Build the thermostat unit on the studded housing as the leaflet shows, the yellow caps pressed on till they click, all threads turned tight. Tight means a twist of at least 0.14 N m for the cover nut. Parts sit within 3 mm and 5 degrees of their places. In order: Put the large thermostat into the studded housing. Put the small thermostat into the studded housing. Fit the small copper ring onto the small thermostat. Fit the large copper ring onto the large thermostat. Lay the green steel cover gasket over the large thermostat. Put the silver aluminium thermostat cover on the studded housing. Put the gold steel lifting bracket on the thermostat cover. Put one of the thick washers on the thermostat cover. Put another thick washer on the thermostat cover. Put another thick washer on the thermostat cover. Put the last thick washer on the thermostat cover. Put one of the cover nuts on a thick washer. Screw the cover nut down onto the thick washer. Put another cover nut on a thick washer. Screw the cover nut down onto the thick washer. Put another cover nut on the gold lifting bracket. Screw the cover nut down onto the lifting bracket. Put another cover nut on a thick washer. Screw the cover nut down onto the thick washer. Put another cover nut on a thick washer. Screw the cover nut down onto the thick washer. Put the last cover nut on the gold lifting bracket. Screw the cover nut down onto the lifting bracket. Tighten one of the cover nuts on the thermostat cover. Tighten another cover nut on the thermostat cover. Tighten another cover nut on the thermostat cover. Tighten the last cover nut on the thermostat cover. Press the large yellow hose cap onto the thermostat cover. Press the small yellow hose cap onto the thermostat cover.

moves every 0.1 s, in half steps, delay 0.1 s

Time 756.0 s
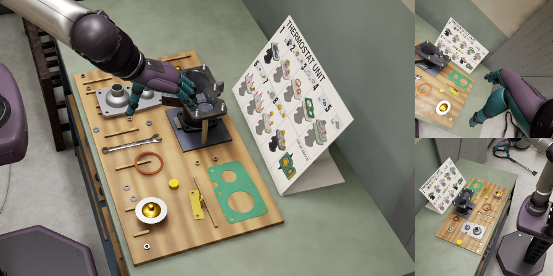C549 R487712456500600500594500534096t515488623i521606624m504605625r487607622l472604602e386638481

Ri495500500m501446477r501452490l503467506
Ri495500500m502447460r502437461l507440489
Rm502468455r502455449l507442460
Rr501481459l502469454
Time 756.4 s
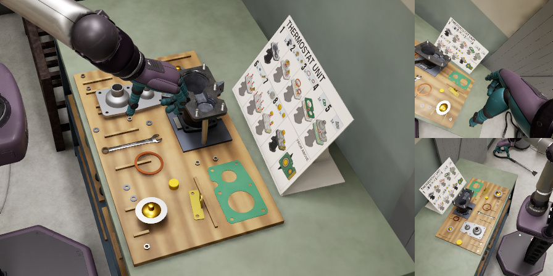C549 R487712456500600500594500534073t515488623i515605624m506546588r489542587l478545592e386638481

Rm500499489r501497483l500494469
Rm500499496r501500496l501501489
Rr500501495l501501496
Rr500501496
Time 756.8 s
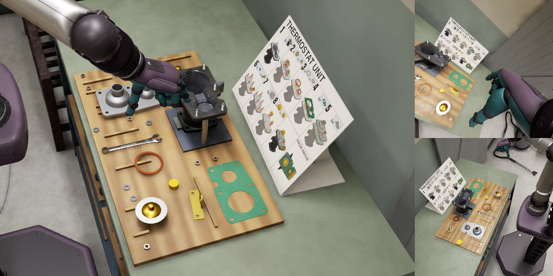C549 R487712456500600500594500534072t515488623i515605624m506544575r490540570l478539561e386638481

hold
Rt500503501i500494501r500500499
R494498503t500512501i500483498
R489500506i500483497
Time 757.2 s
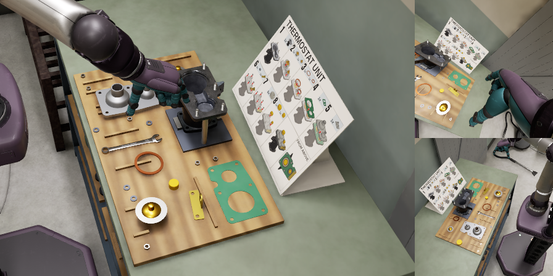C549 R487712456500600500594500534064t515492624i515597625m506543574r490540566l479539560e386638481

R486540509500500503500t500512500i500485489
R488594510497500506500t500509496i501487485
R492644509493500516500t500511490i501489488
R495668509490500529500t500512483i501490493
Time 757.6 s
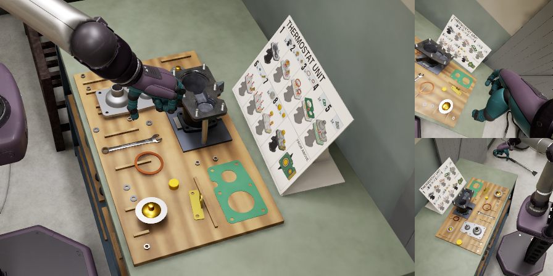C549 R485720457498600499594502534041t515505623i516578611m506543574r490540566l479539560e386638481

R495674509488500533500t500510485i501491498
R495676509487500532500t501510491i501494499
R492676509t501510497i500496500
R490672507497498503500t500504500i500498500
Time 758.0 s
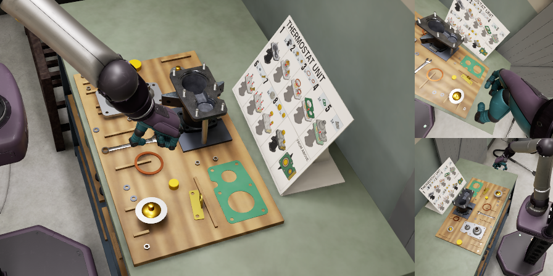C549 R484749458480598493592521533022t516519606i517569607m506543574r490540566l479539560e401640477

R487648505503498491500t500504499i501492498m500500498r500500498l500500498
R487616502507500484500t500501500i500499500m500501500r500500499l500499500
R489590500507500481500t501503500m500500501r500500501
R489578500506500479500t501502500i500499500m500500501r500500501l500500501
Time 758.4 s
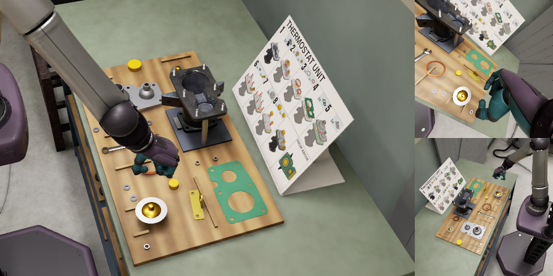C549 R482773459483598494592518535015t516524606i518565607m506544573r490540565l478539559e416646468

R492574500507500481500t501499500i500501500m500500501e497556349
R492566500505500486500t500501500e479572329
R490558502504500490500e455602303
R493548502503500491500t500502500e435628295
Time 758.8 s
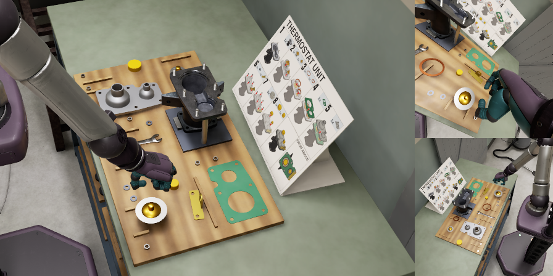C549 R481787460493600498593507535015t517526606i517567607m506544574r490540566l478539560e416658438

R494540500504500490500e430640318
R499538499504500490500e444632362
R500542500502500489500e462616401
R499558504e481614424
